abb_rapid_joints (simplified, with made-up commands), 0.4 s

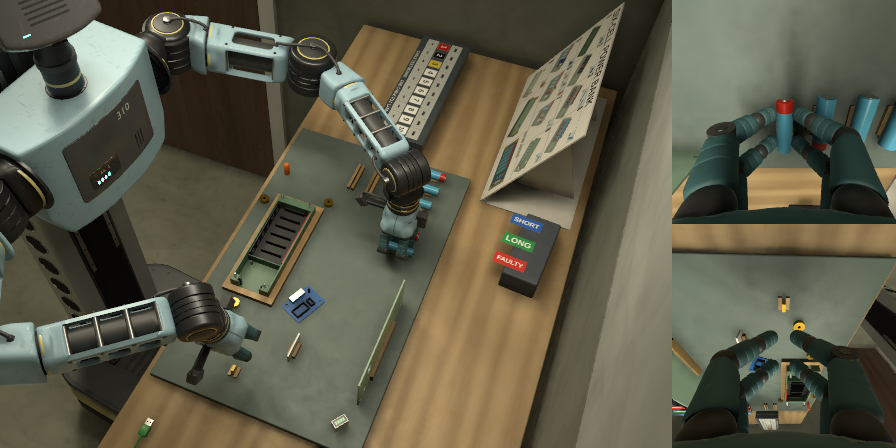R joints 105 54 -106 106 -68 72 39, 458 -158 104, -5 31 -95, -99 -14 1, 12, tips 19 -14 131, 19 14 131, -19 14 131, -19 -14 131. L joints 83 28 -87 61 -95 86 128, 598 202 33, 1 0 -100, -10 100 0, 14, tips 19 15 130, 19 -14 131, -19 -14 131, -19 16 131. Torso joints 636. Base. Camera 890 -574 1199, -29 52 -80, 87 49 0
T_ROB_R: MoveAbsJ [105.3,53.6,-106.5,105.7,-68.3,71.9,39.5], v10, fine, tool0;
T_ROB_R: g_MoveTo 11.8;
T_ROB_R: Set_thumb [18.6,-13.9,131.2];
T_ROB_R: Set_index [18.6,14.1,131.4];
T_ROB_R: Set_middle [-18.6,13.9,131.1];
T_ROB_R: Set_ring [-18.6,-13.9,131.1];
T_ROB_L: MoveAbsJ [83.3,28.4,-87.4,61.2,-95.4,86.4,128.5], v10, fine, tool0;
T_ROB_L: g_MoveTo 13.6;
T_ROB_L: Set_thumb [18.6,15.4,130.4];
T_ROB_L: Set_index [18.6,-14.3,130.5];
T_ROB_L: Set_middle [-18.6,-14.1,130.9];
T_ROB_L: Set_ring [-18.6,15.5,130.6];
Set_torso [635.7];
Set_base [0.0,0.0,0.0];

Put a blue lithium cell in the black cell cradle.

T_ROB_R: g_MoveTo 11.6;
T_ROB_R: Set_thumb [18.6,-13.6,130.9];
T_ROB_R: Set_index [18.6,14.0,131.4];
T_ROB_R: Set_middle [-18.6,13.6,131.4];
T_ROB_R: Set_ring [-18.6,-13.6,131.4];
T_ROB_L: MoveAbsJ [85.4,29.7,-86.5,63.7,-94.3,89.0,126.8], v50, fine, tool0;
T_ROB_L: g_MoveTo 0.0;
T_ROB_L: Set_thumb [18.6,1.9,124.7];
T_ROB_L: Set_index [18.6,8.0,119.9];
T_ROB_L: Set_middle [-18.6,9.4,119.3];
T_ROB_L: Set_ring [-18.6,-7.9,120.0];
Set_base [-0.1,0.0,0.0];
